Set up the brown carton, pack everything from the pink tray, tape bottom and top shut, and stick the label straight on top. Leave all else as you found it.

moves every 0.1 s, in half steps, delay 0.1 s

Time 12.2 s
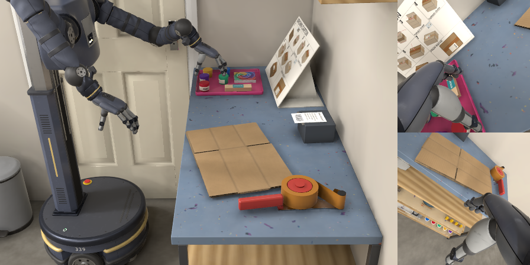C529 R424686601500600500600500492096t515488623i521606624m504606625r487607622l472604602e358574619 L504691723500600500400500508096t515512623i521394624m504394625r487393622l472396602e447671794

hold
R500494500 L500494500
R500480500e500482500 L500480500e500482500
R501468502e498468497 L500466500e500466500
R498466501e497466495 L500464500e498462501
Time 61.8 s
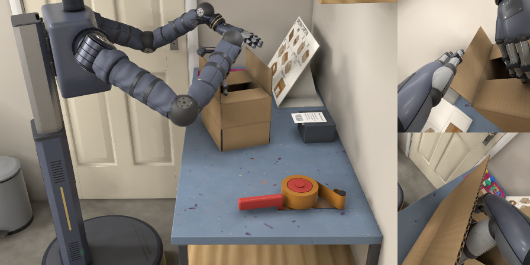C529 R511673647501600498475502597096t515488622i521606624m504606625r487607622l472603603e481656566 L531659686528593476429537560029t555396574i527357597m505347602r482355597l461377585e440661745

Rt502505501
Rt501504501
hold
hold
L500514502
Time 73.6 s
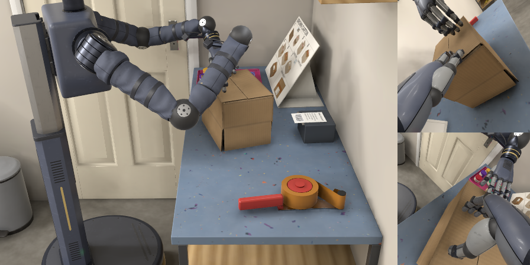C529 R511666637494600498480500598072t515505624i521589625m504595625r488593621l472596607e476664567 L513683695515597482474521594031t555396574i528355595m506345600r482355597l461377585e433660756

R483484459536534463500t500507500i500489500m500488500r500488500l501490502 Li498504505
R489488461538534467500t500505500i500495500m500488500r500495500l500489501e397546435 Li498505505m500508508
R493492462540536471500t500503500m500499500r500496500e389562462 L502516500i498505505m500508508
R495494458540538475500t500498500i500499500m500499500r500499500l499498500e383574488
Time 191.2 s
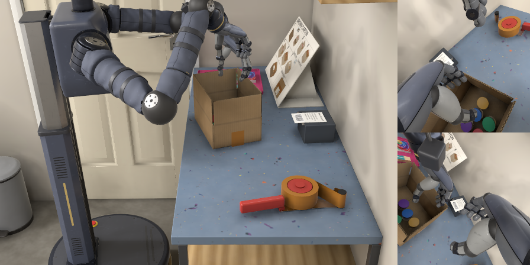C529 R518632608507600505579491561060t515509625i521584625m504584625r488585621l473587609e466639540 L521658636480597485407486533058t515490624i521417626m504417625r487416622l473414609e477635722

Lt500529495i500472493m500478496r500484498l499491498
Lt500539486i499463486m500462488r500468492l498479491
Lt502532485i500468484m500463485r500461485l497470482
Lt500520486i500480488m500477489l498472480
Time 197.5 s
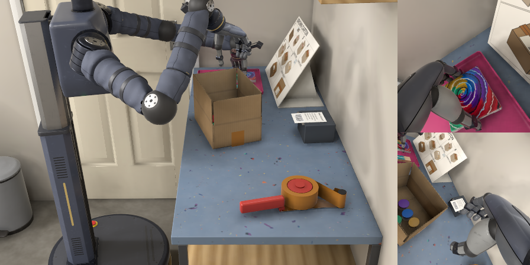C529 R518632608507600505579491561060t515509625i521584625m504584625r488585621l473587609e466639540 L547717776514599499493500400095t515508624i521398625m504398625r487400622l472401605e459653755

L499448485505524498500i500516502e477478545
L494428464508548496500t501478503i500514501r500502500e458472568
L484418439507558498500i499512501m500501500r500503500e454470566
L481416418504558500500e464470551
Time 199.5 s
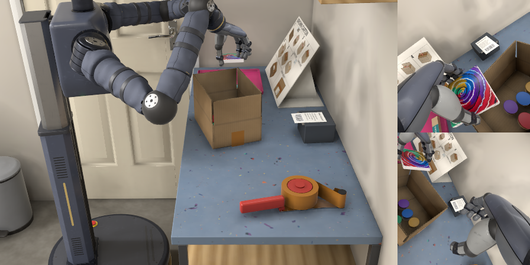C529 R518632608507600505579491561060t515509625i521584625m504584625r488585621l473587609e466639540 L523656675497598482403501523082t516501626i521404626m504403625r487404622l472405607e464633756

L468512409501560498500
L474526426501560498500t499484502m499502501
L482544451504558500500
L490550471507550498500t499482501i500514501m500505501l500501501
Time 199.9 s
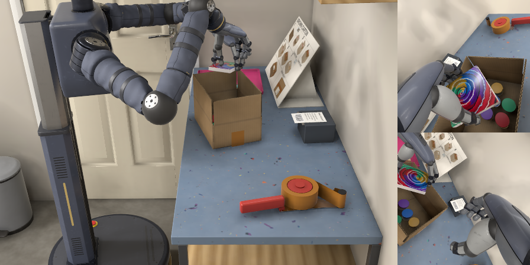C529 R518632608507600505579491561060t515509625i521584625m504584625r488585621l473587609e466639540 L516660656491599486422502563083t516501626i521404626m504403626r487404622l472405607e468635748

L494534487503530499500
hold
L499500502500502500500
hold
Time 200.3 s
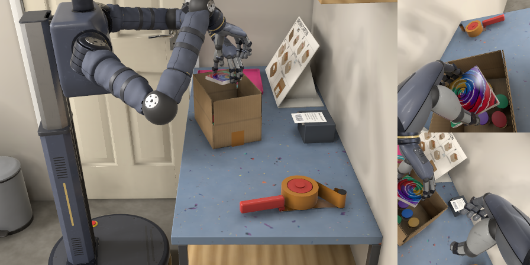C529 R518632608507600505579491561060t515509625i521584625m504584625r488585621l473587609e466639540 L515666654489599490436500576082t515501625i521404626m504404626r487404622l472407608e469638746

hold
hold
hold
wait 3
L499544502t501482501m499503500
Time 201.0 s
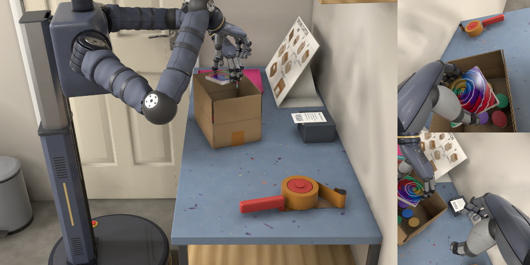C529 R518632608507600505579491561060t515509625i521584625m504584625r488585621l473587609e466639540 L515666654489599491436500577082t515501625i521405626m504404626r487404622l473407608e469638746

L499586502
L500606500
L500604500e485546501
L498604499e483546500
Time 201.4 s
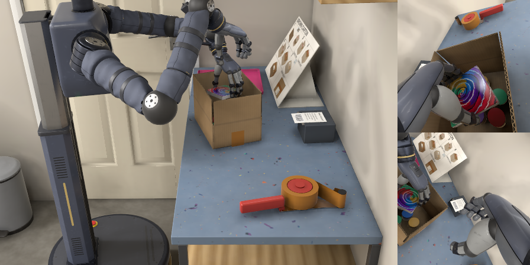C529 R518632608507600505579491561060t515509625i521584625m504584625r488585621l473587609e466639540 L515683654489599491436500577082t515501625i521405626m504404626r487404622l473407608e467646746

L500598500e484544496
L498576499
L500554500
L500540500
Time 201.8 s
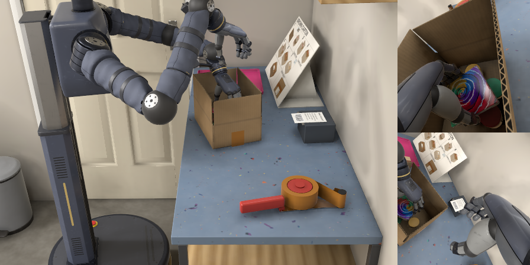C529 R518632608507600505579491561060t515509625i521584625m504584625r488585621l473587609e466639540 L515703654489599491436500577082t515501625i521405626m504404626r487404622l473407608e463656745

L499534502
L499518502
hold
hold
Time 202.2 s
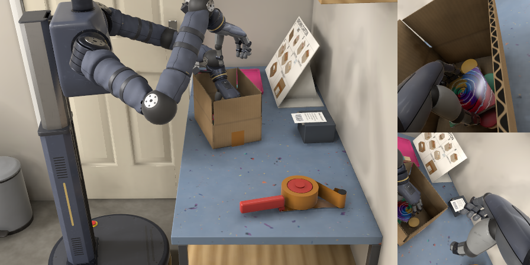C529 R518631608507600505579491561060t515509625i521584625m504584625r488585621l473587609e466639540 L515707654489599491436500577082t516501625i521405626m504404626r487404622l473407608e462658745

hold
L500500500500500500500
hold
Lm500503500r500503500l499500500
hold
L500500500500500500500
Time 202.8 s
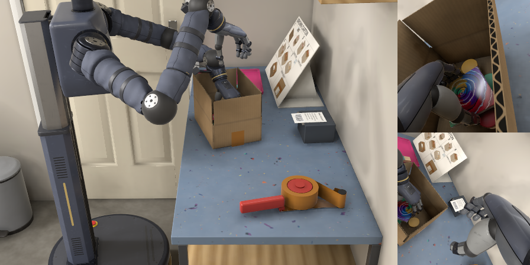C529 R518632608507600505579491561060t515509625i521584625m504584625r488585621l473587609e466639540 L515707654489599491436500577082t516501625i521405626m504404626r487405622l472407608e462658745

hold
hold
hold
Lt499488501i500509501m500502500l500499500
Lt500496500i500503500m500501500r500501500
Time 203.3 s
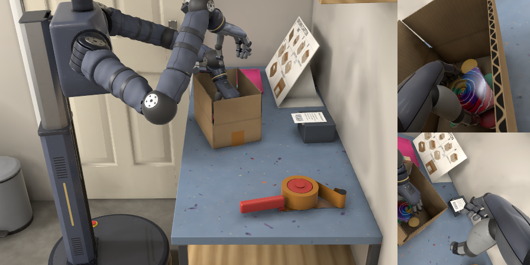C529 R518632608507600505579491561060t515509625i521584625m504584625r488585621l473587609e466639540 L515707654490599492436500577082t516501625i521405626m504404626r487405622l472408608e463658744

Lt500501500i500499500m500499500r500499500
Lt500502500i500497500m500497500r500497500l500498499
Lt500502500i500497500m500496500r500496500l500497499
Lt500502500i500495500m500494500r500494500l500495498
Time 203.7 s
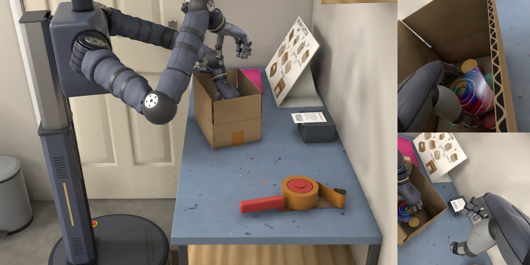C529 R518632608507600505579491561060t515509625i521584625m504584625r488585621l473587609e466639540 L515707654490599492436500577089t516505625i521401625m504401626r487402622l472405607e463658745

Lt500512496i500488497m500489498r500488498l500489494
Lt499512495i500490496
Lt499508497i500494497r500493498l500493496
Lm500497499r500497499
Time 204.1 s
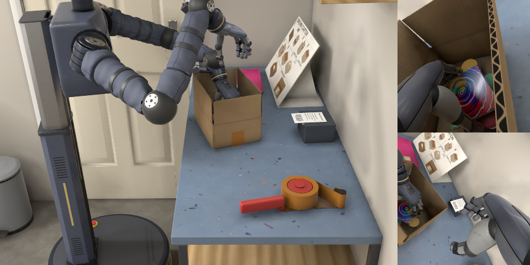C529 R518632608507600505579491561060t515509625i521584625m504584625r488585621l473587609e466639540 L515707654489599491436500577096t516516621i521392623m504391624r487391620l473398603e462658745

L500496500i500495498
L499480502l499496498
L499458502i500496498
L498430499i500500499
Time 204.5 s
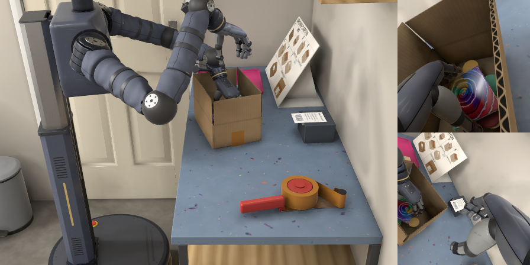C529 R518632608507600505579491561060t515509625i521584625m504584625r488585621l473587609e466639540 L515703654489599491436500577096t515516621i521389622m503390623r487389620l472393600e463656745

L498408499i500502500
L500398500
L500398500
L501398498499500502500e517446500
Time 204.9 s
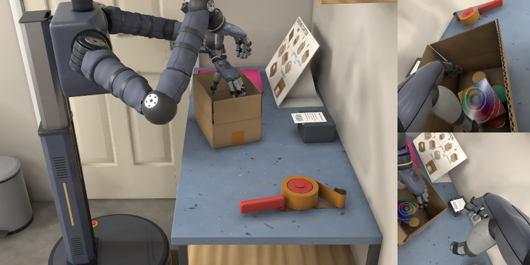C529 R518632608507600505579491561060t515509625i521584625m504584625r488585621l473587609e466639540 L515682654490599491436500577096t515517621i521390622m503389623r487389620l472392600e466647746

L500402500e515446499
L500418500e511456498
L498440499e507470498
L500468500e505482498
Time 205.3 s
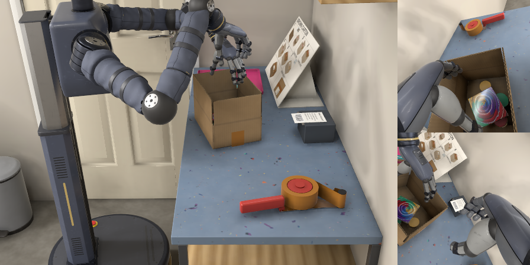C529 R518632608507600505579491561060t515509625i521584625m504584625r488585621l473587609e466639540 L515665654489599491436500577096t515517621i521390622m503389623r487389620l472392600e469637746

L500490500
hold
hold
L515508540504476506500t500494502i500504502m501506502r500506502l500506504
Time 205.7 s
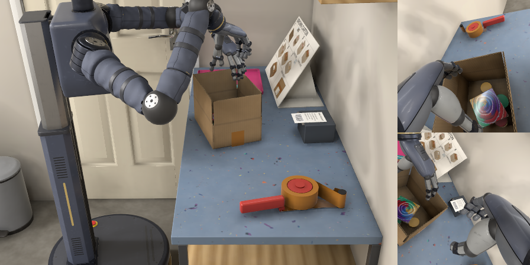C529 R518632608507600505579491561060t515509625i521584625m504584625r488585621l473587609e466639540 L515663654489599491436500577096t515517621i521390622m503389623r487389620l472392600e469636746

L532516580507454509500t500488504i500510504m501513502r500513502l500511506
L538510599507442509500t500488503i500510503
L538500599509440505500i500509502m500512501r500512500l500507503
L537494597508440501500t500496500i500511500m500512500r500511500l500501501
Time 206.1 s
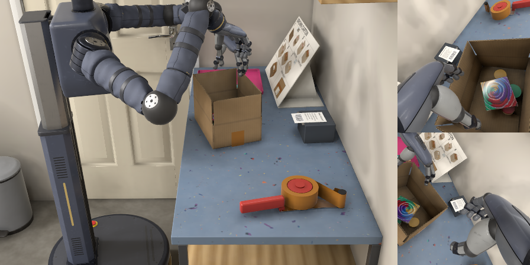C529 R518632608507600505579491561060t515509625i521584625m504584625r488585621l473587609e466639540 L521665670486599491414492551089t515505624i521400625m504401625r487401622l472402605e466635752

L534494594509440499500t500499500i500512500m500512500r500512500
L530496592508440496500t500498500i500511500m500512500r500512500l501507503e479484533
L528500591506440496500t500490500i500512500m500511500r500511500l501506502e481484529
L526508591506440496500t500488500i500505500m500505500r500505500l500510503
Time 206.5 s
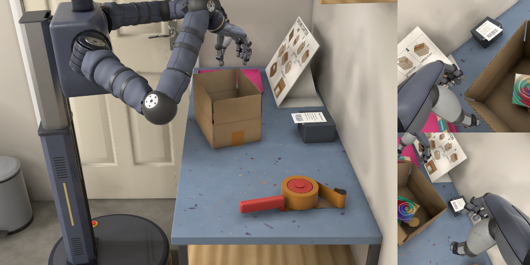C529 R518632608507600505579491561060t515509625i521584625m504584625r488585621l473587609e466639540 L529665693492599491400492502069t515500625i521415626m504418626r487418622l473408608e460632762

L525512588507438494500t500489500i500505500m500504500r500503500l500508501
L522520585505438493500t500489500i500503500l500508501
L518526584505440491500t500497500i500504500m500503500l500506500
L514534582505440491500t500499500i500502500m500501500l500503500
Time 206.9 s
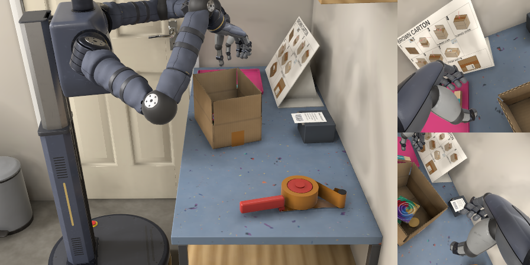C529 R518632608507600505579491561060t515509625i521584625m504584625r488585621l473587609e466639540 L534668712501600493410498457050t515487625i521421625m504422626r487421622l473417609e457633765

L512542581503440492500t500498500i500502500l500502500
L511550579501440492500t500490499i500505499m500502499e492518505
L508560576499440491500t500498500i500501500m499500500
L506566570500440489500t500499500i500498500m500499500
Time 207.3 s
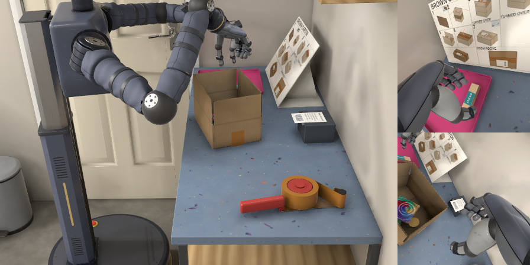C529 R518632608507600505579491561060t515509625i521584625m504584625r488585621l473587609e466639540 L536677727509600495433502426044t515483624i521425625m504423625r487421622l473419609e455636766

L502576565499440491500t500503500m500498500
L500580558496442492500
L499582549494446493500e502536484
L498574535493454495500
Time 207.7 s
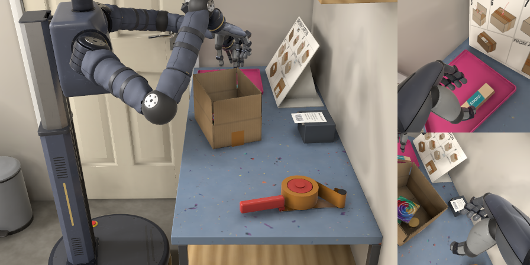C529 R518632608507600505579491561060t515509625i521584625m504584625r488585621l473587609e466639540 L536696742517599499476503403048t515485624i521422625m504422625r487421622l473419609e455646763

L497562520493462495500
L498536510497476497500
L499512502
hold
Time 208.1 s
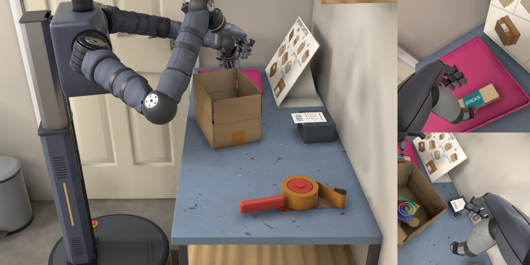C529 R518632608507600505579491561060t515509625i521584625m504584625r488585621l473587609e466639540 L536704745519598499495500400048t515485624i521422625m504421625r487421622l473419609e456650760

hold
L500500500
hold
L500512500
L500532500
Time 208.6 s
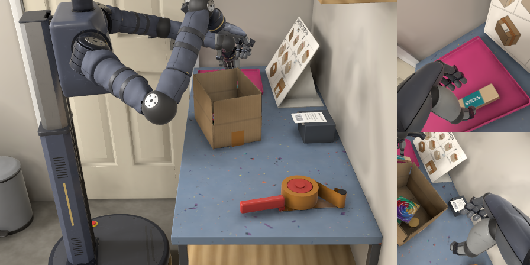C529 R518632608507600505579491561060t515509625i521584625m504584625r488585621l473587609e466639540 L536705745519598499494500400048t515485624i521422625m504421625r487421622l473419609e456651760

L500544500
L500540500
L500534500
L500530500
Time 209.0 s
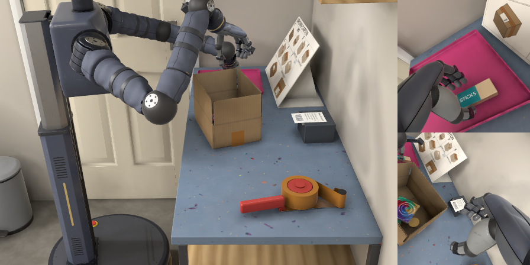C529 R518632608507600505579491561060t515509625i521584625m504584625r488585621l473587609e466639540 L536714745519598499494500400048t515485624i521422625m504421625r487421622l473419609e455655758

L498522499
L498512499
L500502500
hold
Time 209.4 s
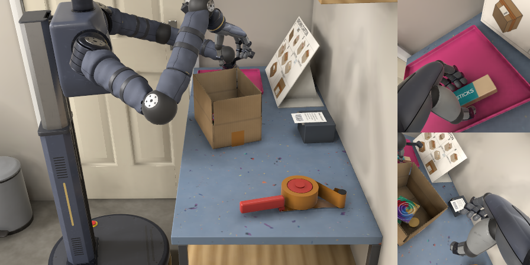C529 R518632608507600505579491561060t515509625i521584625m504584625r488585621l473587609e466639540 L536717745519598499494501400048t515485624i521422625m504422625r487421622l473419609e455656757

hold
Lt500495500i500505500m500504500r500505500l500505500
hold
Lt500495500i500505500m500504500r500505500l500505500
Lt500496500i500505500m500504500r500505500l500505500
Lt500496500i500505500m500504500r500505500l500505500
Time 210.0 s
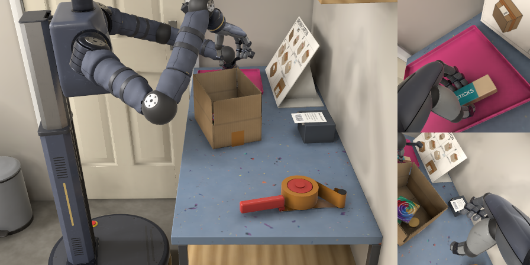C529 R518632608507600505579491561060t515509625i521584625m504584625r488585621l473587609e466639540 L536717745519598499494501400040t515481624i521426625m504425625r487425622l473424609e455656757

Li500505500m500504500r500505500l500505500
Lt500496500i500505500m500504500r500505500l500505500
Lt500501500i501500500m500504501r500505500l500505500
Li500499500m500504501r500505500l500505500
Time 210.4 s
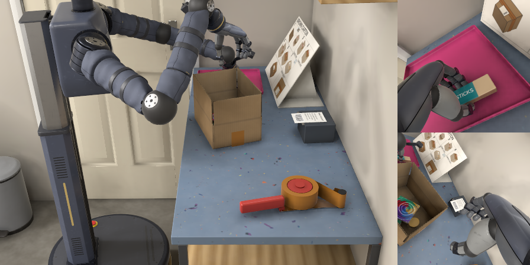C529 R518632608507600505579491561060t515509625i521584625m504584625r488585621l473587609e466639540 L536717745519598499494501400033t515478625i521431626m504430625r487431622l473431609e455656757

Lm500504500r500499500l500505500
Lm500505500r500498500l500505500
Lt500495499i500503499m500501499r500501500l500501500
Lt501486498i500507499m500502499r500502499
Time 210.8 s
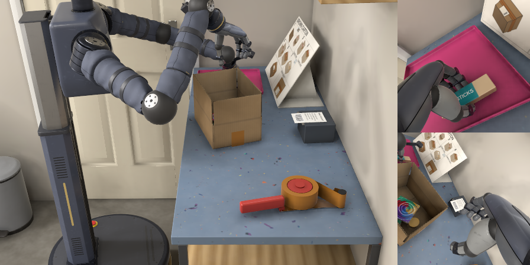C529 R518632608507600505579491561060t515509625i521584625m504584625r488585621l473587609e466639540 L536717745519598499494501400034t515480625i521430626m504433625r487432622l472436609e455656757

Lt501478495i500510497m500504498r500503499
L500494500t501477494i500511497m500506498r500503499
L500480500t501478494i500512497m500507498l500501500
L500452496498512499500t500482496i500510498r500502500e496474522
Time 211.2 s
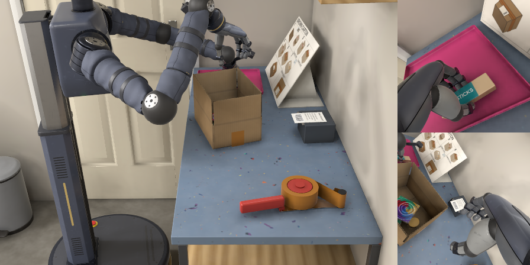C529 R518632608507600505579491561060t515509625i521584625m504584625r488585621l473587609e466639540 L536716745519598499494500400030t516477624i521432625m504433625r487434621l472435609e455655758

L497418486497536501500t500485497i499509499m500506499e486454544
L491396471499552502500t500484496i499509498e479448552
L487388455499558502500e481450544
L486394439499558502500e486454533
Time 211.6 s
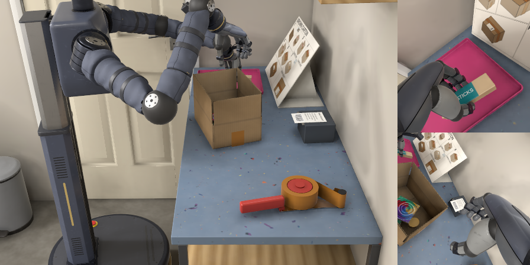C529 R518632608507600505579491561060t515509625i521584625m504584625r488585621l473587609e466639540 L536701742518598494472500404030t516478624i521432626m504433626r487434622l472436609e453648765

L486400429499558502500t500481495i500510497m500506498r501502499e492458523
L481406418499556502500t500479495i500511497r501503499e500462511
L479412413498556499500t500478494i500512497m500507497e505466504
L475422406498556499500r500502500e509468499
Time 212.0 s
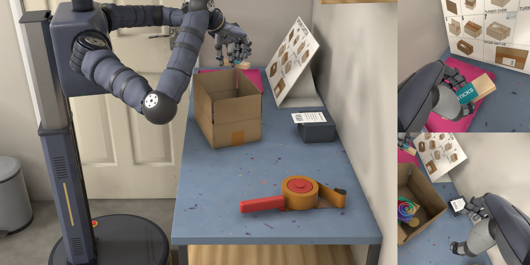C529 R518632608507600505579491561060t515509625i521584625m504584625r488585621l473587609e466639540 L532677724512598487431499428030t516477624i521432625m504433626r488435621l472436609e451637770

L473432400499556502500
L473438394499556502500t499481495i500510497m501506498
L472448391500556500500t499483496i500509497m501505498
L471458387498558499500t499485497i500508498
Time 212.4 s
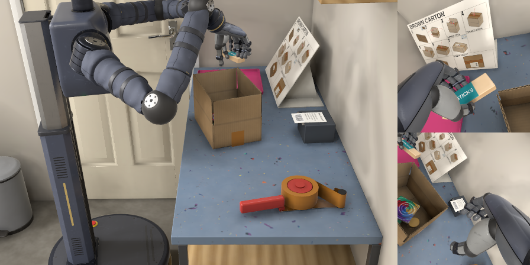C529 R518632608507600505579491561060t515509625i521584625m504584625r488585621l473587609e466639540 L527664705507598483409499458030t516477624i521432625m504433625r488435622l472436609e455633767

L470468384497558501500t499483496i500509498e530488464
L468480384497558501500e532490461
L468492386498558499500t500481495e531500456
L471506393500558500500t500478494i499511497m500506498r500503499l500501500e530510454
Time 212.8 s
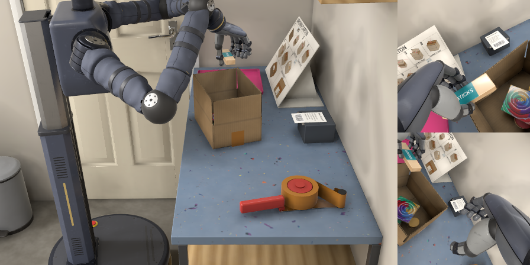C529 R518632608507600505579491561060t515509625i521584625m504584625r488585621l473587609e466639539 L519657677498598482400499505030t515478624i521432625m504433625r488435622l472436609e463630757

L475518406498554499500e524514458
L480530427498550499500t500478494
L485540449498548499500
L491536471496536499500
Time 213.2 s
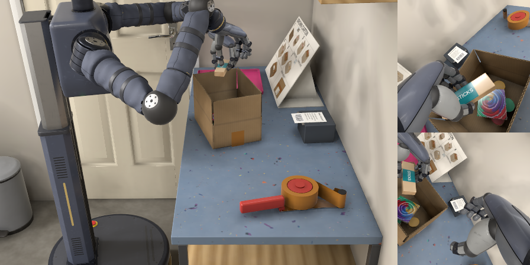C529 R518632608507600505579491561060t515509625i521584625m504584625r488585621l473587609e466639540 L515660660492598484408499540030t516477624i521432625m504433625r487435622l472436609e467633751

L497520490498516499500
Lt499481495i500510497
L498500499t499485497i500508498m500505499r500502499
L498500499498500499500l501500500
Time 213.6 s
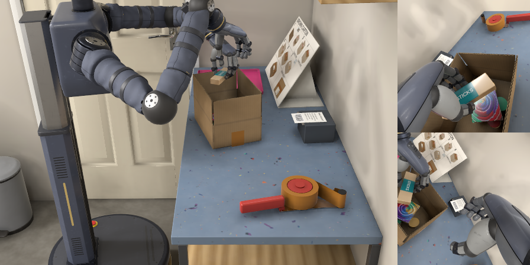C529 R518632608507600505579491561060t515509625i521584625m504584625r488585621l473587609e466639540 L514665656490598484416500554030t516477624i521432625m504433625r487435622l472436609e467636749

hold
Lt499484496r500501500
L500520500
L500560500
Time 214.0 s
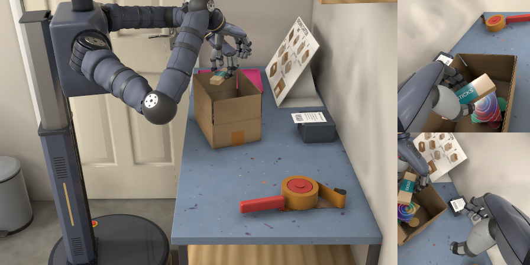C529 R518632608507600505579491561060t515509625i521584625m504584625r488585621l473587609e466639540 L513665656490598484416500555030t515478625i521432625m504433626r487435621l473436609e467637750

L500590500
L499598502
L499594502e487540501
L499592502e487538500
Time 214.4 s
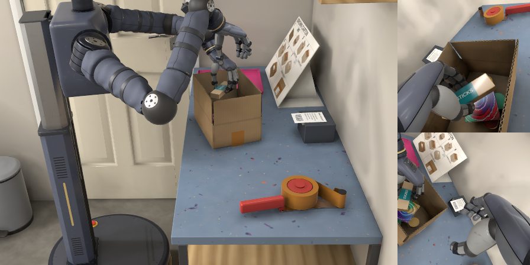C529 R518632608507600505579491561060t515509625i521584625m504584625r488585621l473587609e466639540 L513684656490598484416500555030t515478624i521432625m504433626r487434622l473436610e464648750

L500578500t499483496r501502499l499501500
L500556500t499484496
L500538500
L499534502
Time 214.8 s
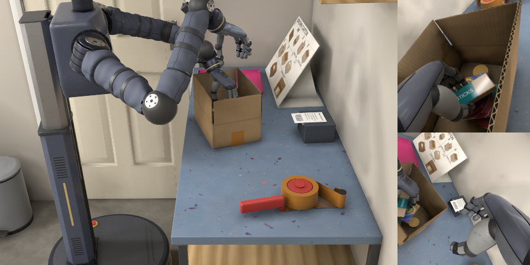C529 R518632608507600505579491561060t515509625i521584625m504584625r488585621l473587609e466639540 L514698656490598484416500554030t515478624i521432625m504433626r488434621l472436610e462653749

L498524499
L500512500
hold
Lt500482496i500509498r500501500l501500500
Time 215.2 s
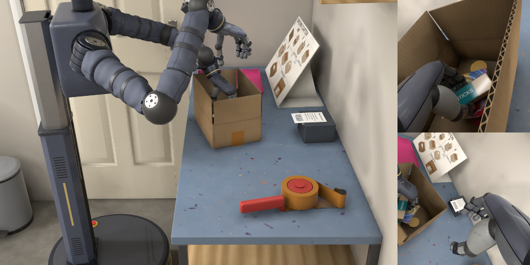C529 R518632608507600505579491561060t515509625i521584625m504584625r488585621l473587609e466639540 L514703656490598484416501555030t515478624i521432625m504434625r488435621l472436610e461656749

Lt500479495i500510497m500505498
R499508502500488500500 Lt500490498i500505499m500503499
R499524504500466500500 Lt500501500i499500500m500501500r500501500l499500500
R499538504501450498500 L500492500t500502500i500498500m500499500r500499500l499499500
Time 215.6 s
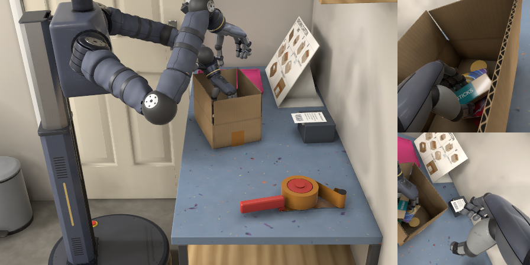C529 R518633608507600506575491566060t515509625i521584625m504584625r488585621l473587609e465641539 L514703656490598484416501555030t515478624i521432625m504433625r488434621l473436610e461656749

R499548502501446498500 L500472500t500503500i500497500m500497500r500497500l499497500
R500554500500446500500 L500444500t500503500i500496500m500496500r500495500l500495500
R502562494499446502500 L499424502t500506500i500492500m500490500r500490500l501490500
R501552492500458500500 L499412502t500504500r500490500l500488500
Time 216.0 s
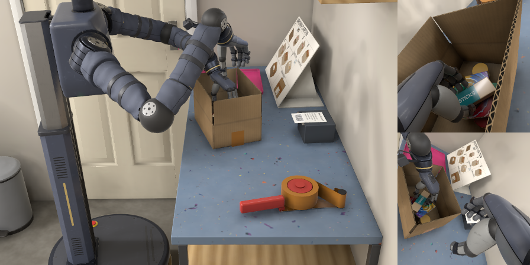C529 R518644608504600508543491590060t515509625i521584625m504584625r488585621l473587609e463647540 L514695656490598484416501554038t515482624i521428625m504430625r488431622l472432610e463651750

R500528496500478500500 L500410500t500502500l500489499e517448500
L501408498
L498408499t500499500
L495406513502512494500
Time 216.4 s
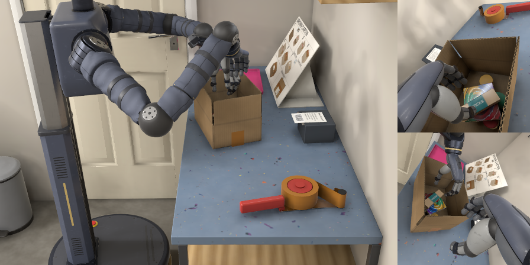C529 R518649607503600509529491595060t515509625i521584625m504584625r488585621l473587609e462649540 L514675656490598484416501554048t515485624i521422625m504422625r488422622l472420609e466641750

L491402537506534483500
L485404563509550476500
L477412579510556474500
L479436567507544481500
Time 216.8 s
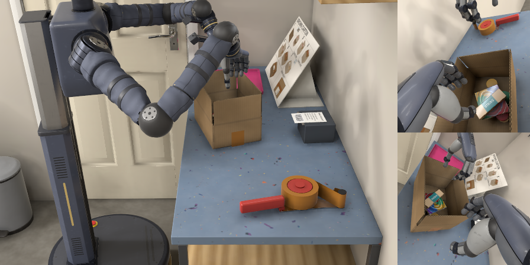C529 R518649607503600509529491595060t515509625i521584625m504584625r488585621l473587609e462649540 L512657663498599489430506571047t515484624i521422625m504422625r488422622l472419609e464633756

L489472534503522491500
L500496506503506499500
L501502496
hold
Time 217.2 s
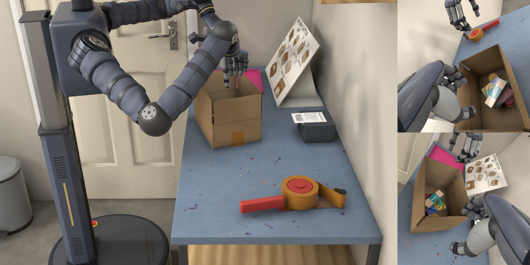C529 R518649608503600508529491595060t515509625i521584625m504584625r488585621l473587609e462649540 L509649672505600493446509584047t515484624i521422625m504422625r488422622l472419609e460630762

hold
hold
L499500502
hold
